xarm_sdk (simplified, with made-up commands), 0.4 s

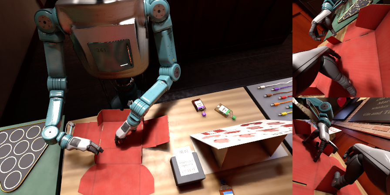R 554 -94 73, 23 55 -80, 31 74 60, 34, tips 16 12 108, 16 78 107, 6 44 75. L 473 19 12, 3 -3 -100, -60 80 -4, 76, tips 15 18 119, 16 -101 125, 6 -44 74. Base. Camera 785 152 808, -57 0 -82, 8 100 -6
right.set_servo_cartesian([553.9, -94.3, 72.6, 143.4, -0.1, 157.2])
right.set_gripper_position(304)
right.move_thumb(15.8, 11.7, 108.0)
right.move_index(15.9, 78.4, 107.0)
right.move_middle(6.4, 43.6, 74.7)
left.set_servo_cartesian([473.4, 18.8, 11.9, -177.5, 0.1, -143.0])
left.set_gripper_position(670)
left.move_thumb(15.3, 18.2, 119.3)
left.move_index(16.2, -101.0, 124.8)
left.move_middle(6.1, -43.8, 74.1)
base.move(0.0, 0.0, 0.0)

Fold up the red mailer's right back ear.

right.set_servo_cartesian([558.6, -56.1, 36.5, 161.0, -0.1, 157.0])
right.set_gripper_position(283)
right.move_thumb(15.6, 13.3, 105.8)
right.move_index(15.8, 78.5, 106.9)
right.move_middle(6.5, 43.6, 74.7)
left.set_servo_cartesian([469.1, 22.6, -4.2, -180.0, -0.1, -143.1])
left.set_gripper_position(537)
left.move_thumb(15.3, 16.2, 119.3)
left.move_index(16.1, -90.0, 126.9)
left.move_middle(6.1, -43.6, 73.3)
base.move(0.0, 0.1, 0.0)
